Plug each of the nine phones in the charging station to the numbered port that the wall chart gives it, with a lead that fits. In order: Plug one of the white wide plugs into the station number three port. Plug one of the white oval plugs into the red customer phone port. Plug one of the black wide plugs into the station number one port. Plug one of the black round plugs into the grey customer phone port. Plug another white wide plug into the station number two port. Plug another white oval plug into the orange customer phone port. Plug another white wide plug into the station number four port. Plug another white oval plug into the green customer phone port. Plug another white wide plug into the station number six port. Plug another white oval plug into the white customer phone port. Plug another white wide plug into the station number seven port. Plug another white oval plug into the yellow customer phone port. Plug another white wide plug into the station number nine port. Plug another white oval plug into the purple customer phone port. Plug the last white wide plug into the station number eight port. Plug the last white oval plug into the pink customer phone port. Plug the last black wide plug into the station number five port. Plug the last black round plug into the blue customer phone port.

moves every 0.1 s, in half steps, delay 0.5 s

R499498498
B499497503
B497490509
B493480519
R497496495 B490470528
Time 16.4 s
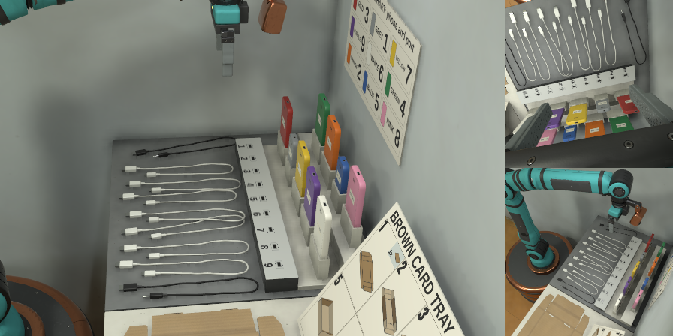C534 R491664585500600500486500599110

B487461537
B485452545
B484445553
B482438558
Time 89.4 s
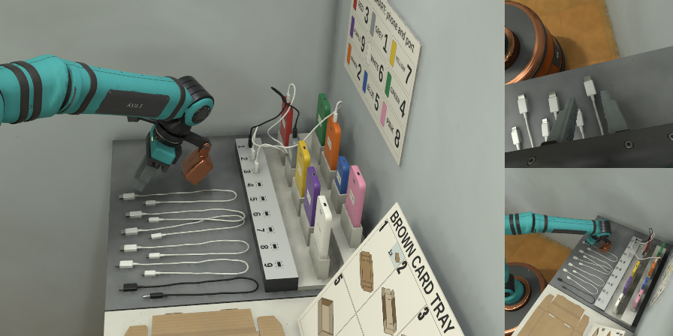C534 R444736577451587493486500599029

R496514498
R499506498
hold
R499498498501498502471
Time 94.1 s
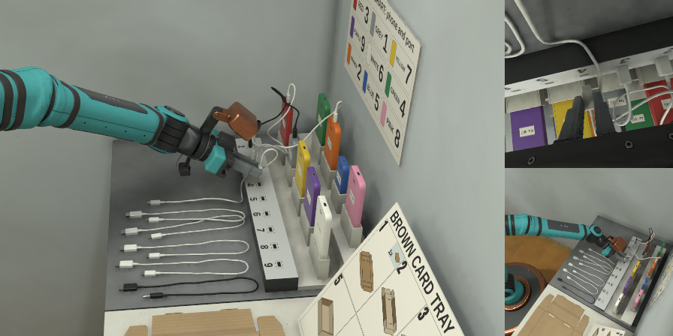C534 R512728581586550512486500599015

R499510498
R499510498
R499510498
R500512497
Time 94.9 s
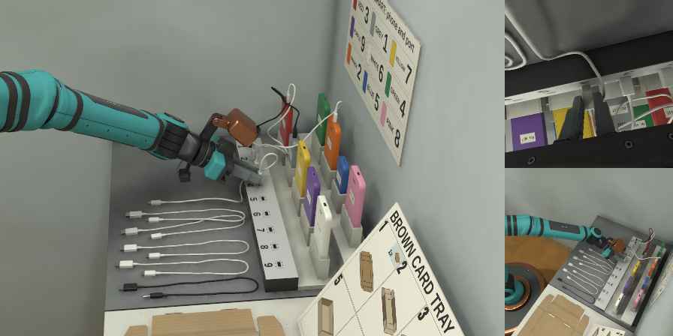C534 R512732581586549512486500599015

R500514497
R500498497500500503500
hold
hold
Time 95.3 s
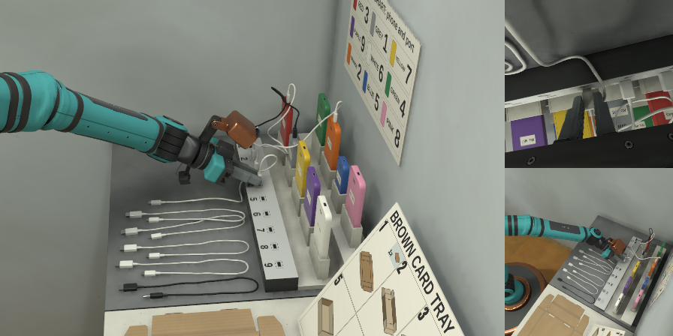C534 R512733581587548512486500599015

hold
hold
hold
R500498497500500500514
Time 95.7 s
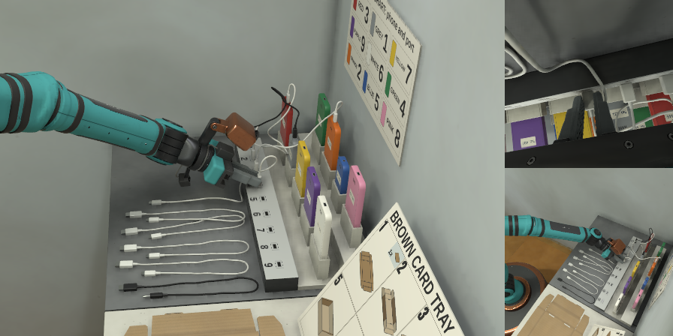C534 R512734581587548512486500599015

R500498497498500501513
hold
hold
R488492496
R461484493501500502500
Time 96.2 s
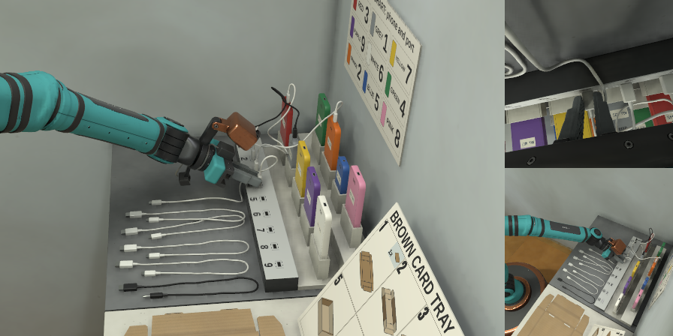C534 R512734581586549512486500599015

R440480488500500507500
R435486487498502521505
R440498488495502535500
R450506491494500543497
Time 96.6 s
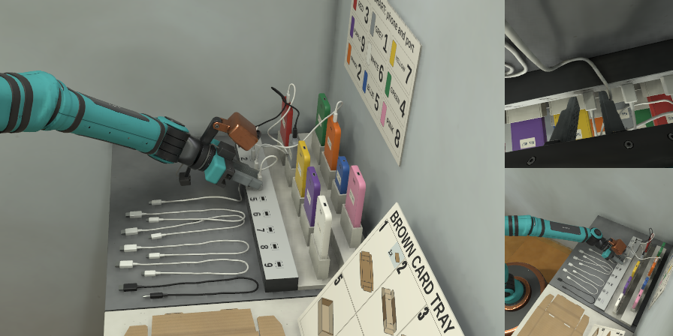C534 R512734581586550512486501599028

R453506492493500546500
R454506491493500546500
R454508491493500546500
R454508491495500545500
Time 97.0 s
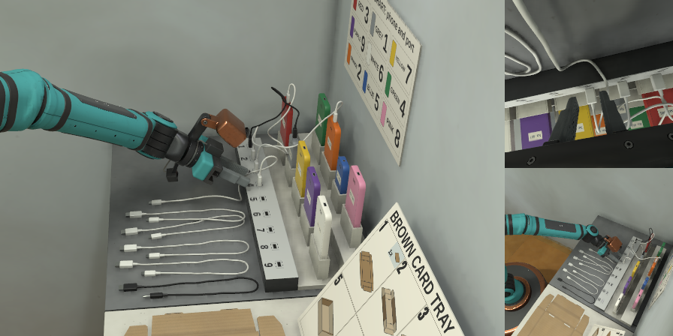C534 R502732579582556511486500599033

R453506492495500545500
R453504492495500545500
R451504490493500546500
R451504490493500546500
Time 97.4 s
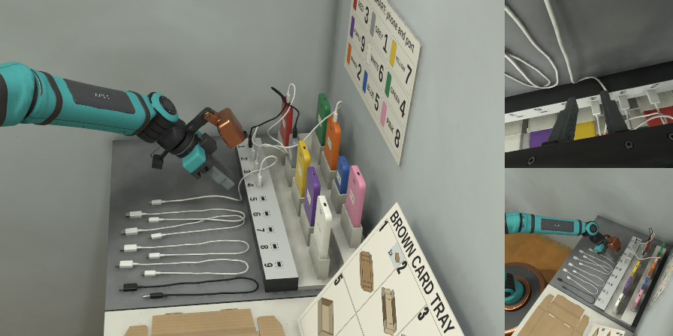C534 R494734578564577508487501599030

R451504490493500546500
R453502492492500545500
R453502489492500545500
R451502490492500545500
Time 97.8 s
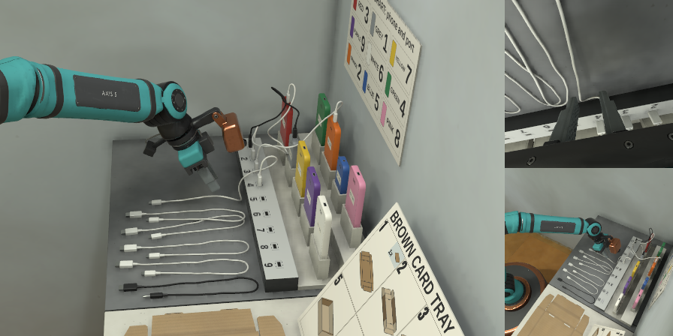C534 R485735576540591506486500599030

R450500488495500545500
R451500490493500546500
R453498489492502545500
R453498489492502545500
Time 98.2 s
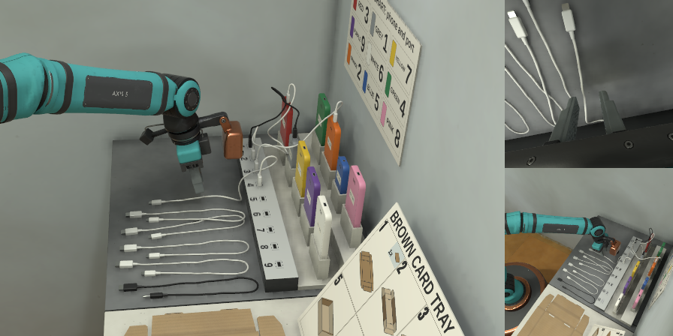C534 R477736575514599502486500599030

R456498489493500542500
R461498490495500538500
R470498492495500531500
R478496493495500521500
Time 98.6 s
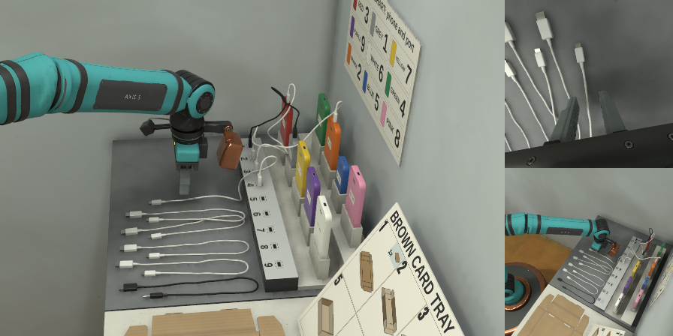C534 R468736574486599498486500599030

R487498495496500512500
hold
R498498497
hold
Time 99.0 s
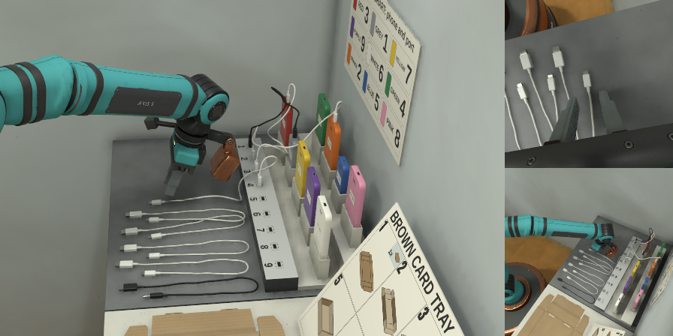C534 R460736573462593495486500599030

hold
hold
R493514497501506502495
R488528496501510502500
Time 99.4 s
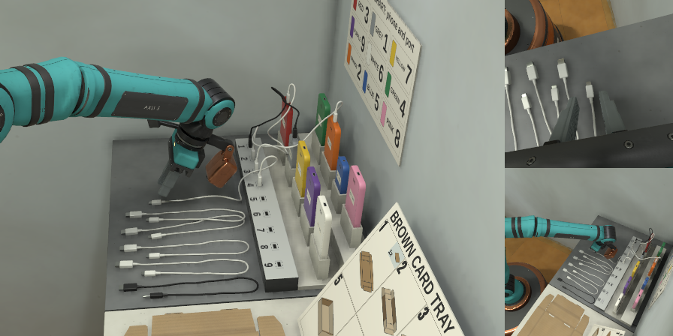C534 R458736572456589493486500599030

R485536496500510500500
R486532498500508500500
R489526498
R493520497
R496510498
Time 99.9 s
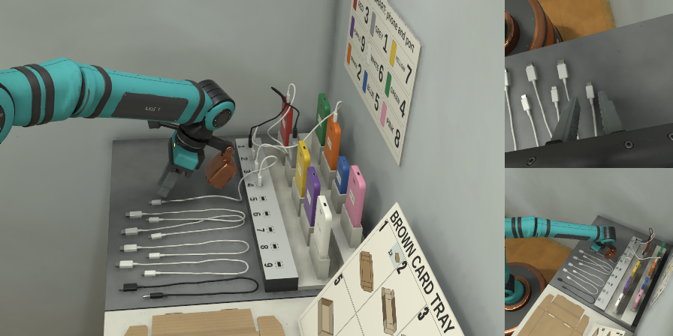C534 R457739572455589495489500599025

hold
hold
R499498498500500500475
hold
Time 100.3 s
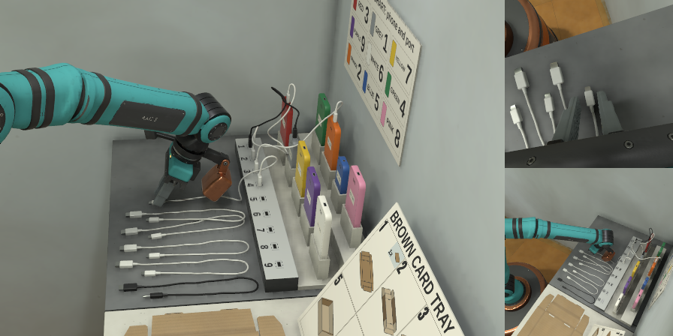C534 R455744572454589496492500600025

hold
hold
hold
hold
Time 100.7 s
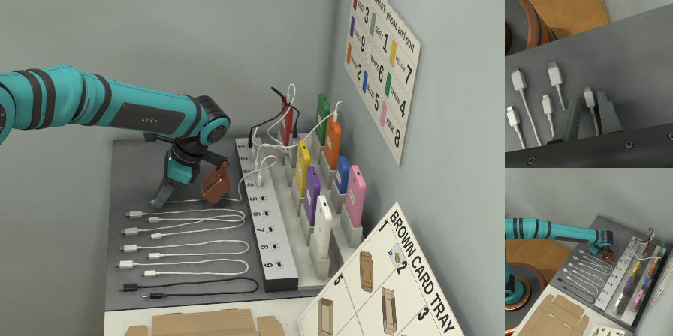C534 R455745572454589496492500600022

R507476500502500489500
R518452502503500476500
R539424510505498465500
R560414516505498458500
R583410528505496455500
R595410531505496455500
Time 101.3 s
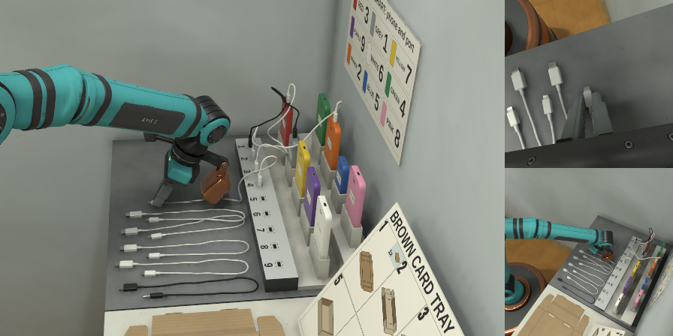C534 R456744572455589496492500600011

R600410535505496455500
R603410535505496455500
R604410537506496452500
R603410535506496452500
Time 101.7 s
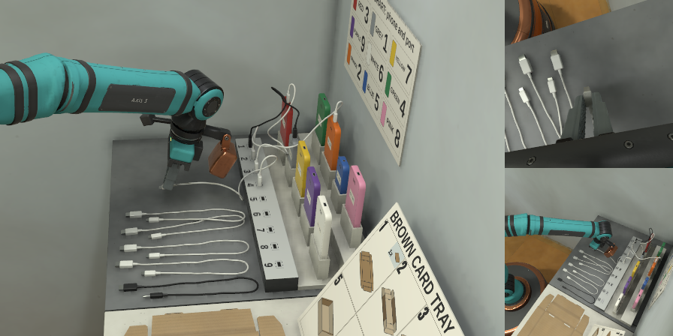C534 R465730574478597498491500600011

R602414534506496452500
R601420532506498452500
R597430530507498454500
R591436529508498453500
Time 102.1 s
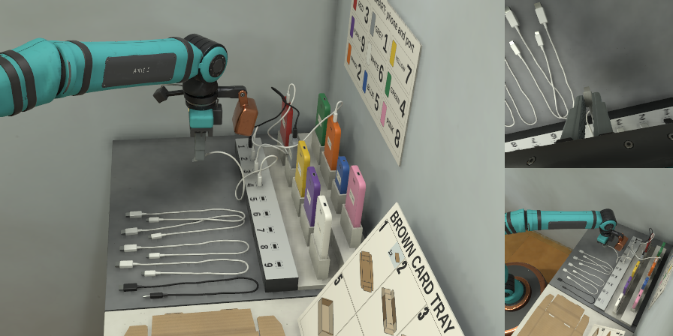C534 R484714581505600501488500599011

R586442525507500451500
R582446523507500451500
R581450521507500451500
R581452521507500451500
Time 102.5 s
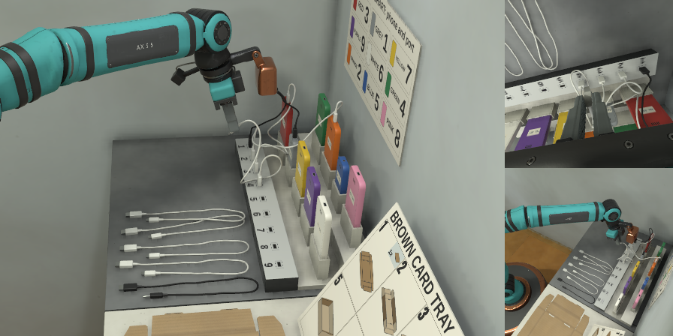C534 R502700587533594504487500599011

R580454524507500451500
R581460529507500454500
R587478544506500457500
R592498558507500461500
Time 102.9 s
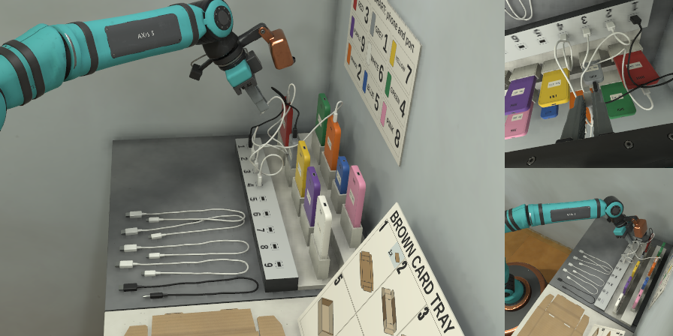C534 R517690591558581508486500599011

R586518567504500468500
R571526563503500476500
R550520548503500483500
R532514531502498489500
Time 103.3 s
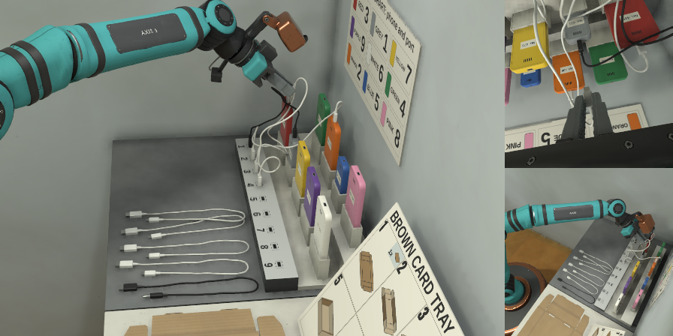C534 R531683597578561511486500599011

R516506516
hold
hold
hold
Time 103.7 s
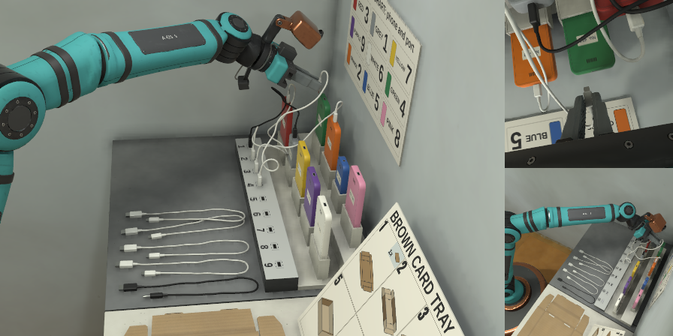C534 R545687608587548512487500599011

R500500497
R499504498
R499508498
R499510498
